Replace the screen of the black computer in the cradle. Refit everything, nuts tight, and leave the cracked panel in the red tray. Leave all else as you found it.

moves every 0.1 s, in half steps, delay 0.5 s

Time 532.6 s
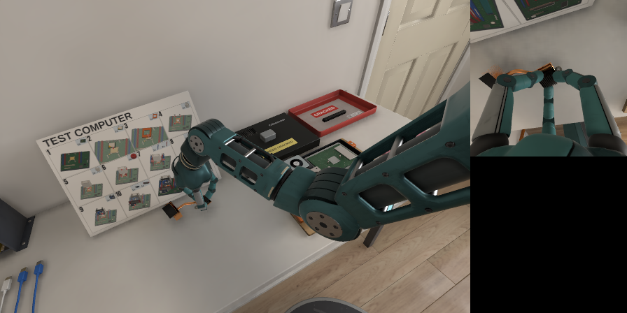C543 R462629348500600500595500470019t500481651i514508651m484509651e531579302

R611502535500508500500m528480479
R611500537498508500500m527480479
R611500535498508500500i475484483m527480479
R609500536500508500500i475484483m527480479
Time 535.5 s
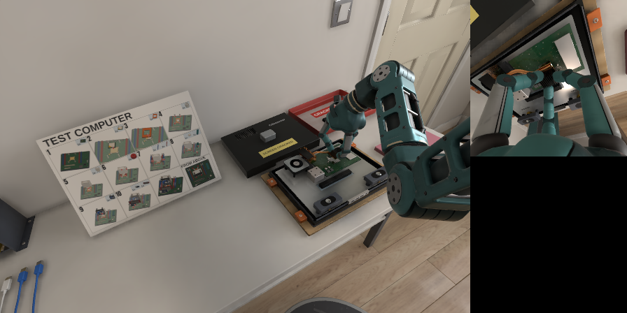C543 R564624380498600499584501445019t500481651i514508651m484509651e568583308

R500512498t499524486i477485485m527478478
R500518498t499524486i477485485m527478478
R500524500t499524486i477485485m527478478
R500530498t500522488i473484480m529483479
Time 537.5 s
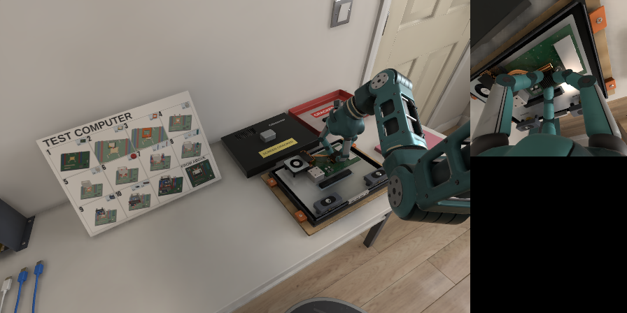C543 R565628381498600500583502444019t500481650i514508650m484509650e568584307

R498552498
R498556498
R498556498
R500506510498500500500
hold
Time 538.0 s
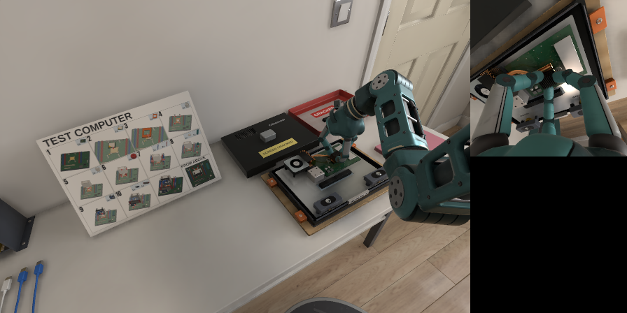C543 R564628381498600501583503444019t500481650i514508650m484509650e568584307

hold
hold
Ri476486483
hold
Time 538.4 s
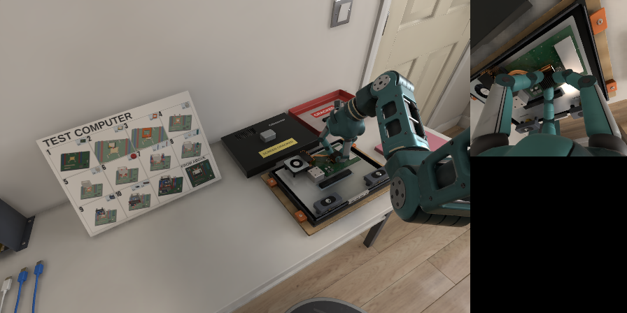C543 R564628381497600502583504445019t500482649i514508649m484509650e569583308

R500490500
R500472500
R501456496500498502500
R503448488500494502500
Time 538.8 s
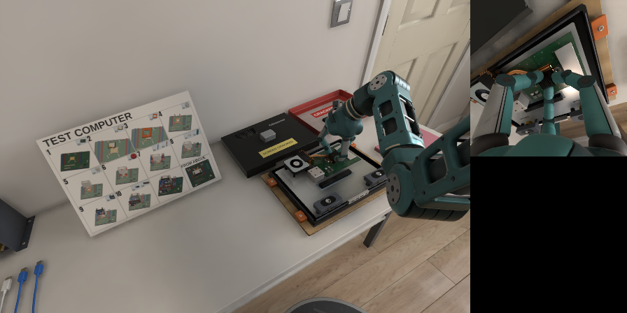C543 R564630383497600501583503445018t500481650i512507649m484509650e569584308

R503468486498492502500
R502506492
R500526498
R500518500
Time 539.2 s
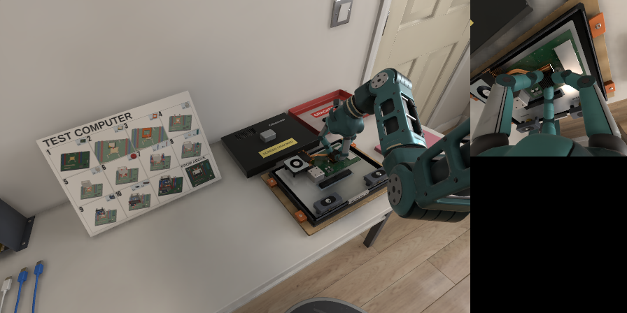C543 R564628382497600501583503445018t500481651i512507649m484509650e569584308

hold
hold
hold
hold
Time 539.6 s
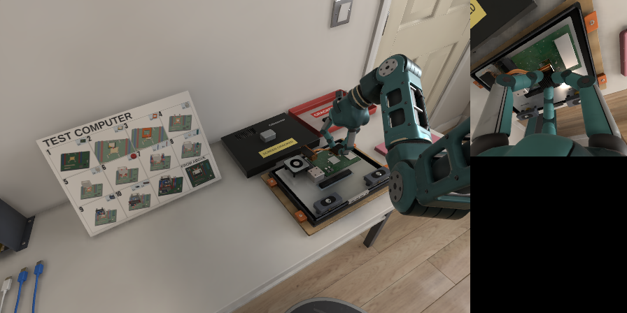C543 R565620380496600501585503448018t500481651i512507649m484509650e569583309

R500506502501502504500
R501512504500504508500t500524487m528482480
R502516502m528482480
R502516502i477486483m528482479
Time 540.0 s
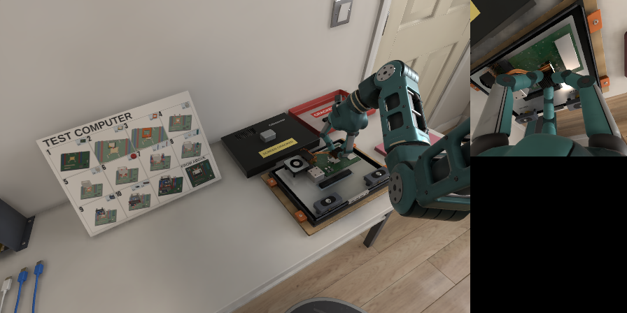C543 R565623380496600500585503448018t500481651i512507649m484509650e569583308

R500516500m528482479
R498516500m528482479
R498514500i477486484m528482479
R500514500i477486484m528482479
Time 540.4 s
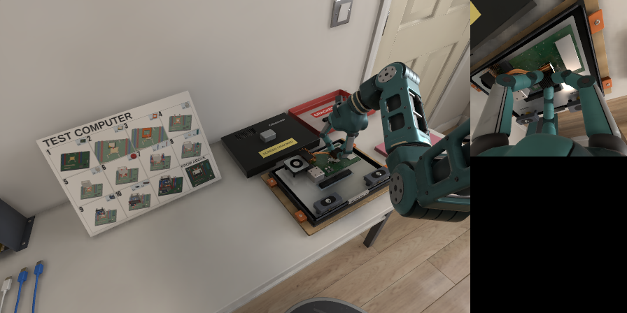C543 R565625380494600500585506447018t500481651i512507649m484509651e570583308

R500518498i477486484m528481479
R500526498i477486484m528481479
R500532498i477486484m528481479
R500536498t500522488i475486482m529483480
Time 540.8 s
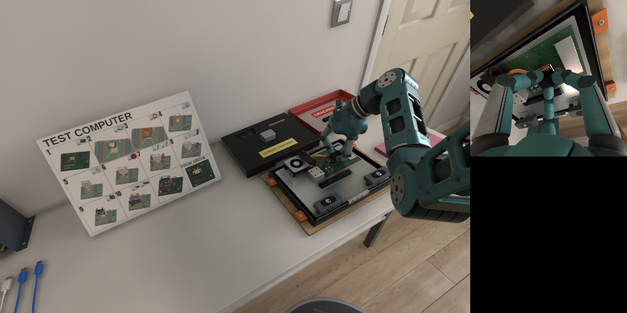C543 R565628381493600500584506447018t500481651i512507649m484509651e570583308

R500542498
R500544498
R500544498
hold
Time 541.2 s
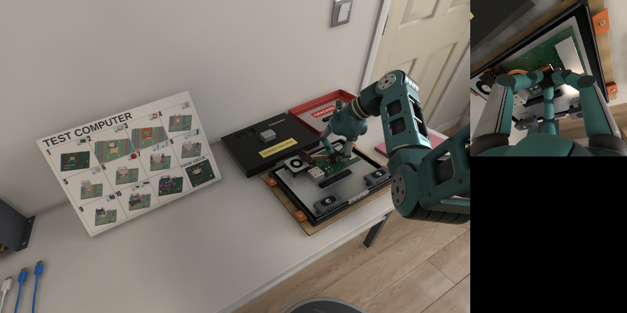C543 R565628381492600502584507447018t500481650i512507649m484509650e570583308

R500532498
R498520498
R498514498
R498508498
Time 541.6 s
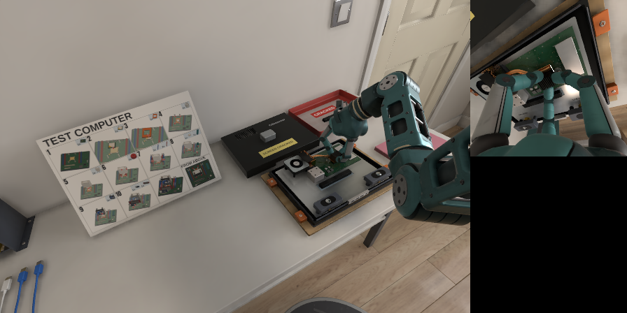C543 R565628381492600502584508447018t500481650i512507649m484509650e570583308

hold
R498508498
hold
hold
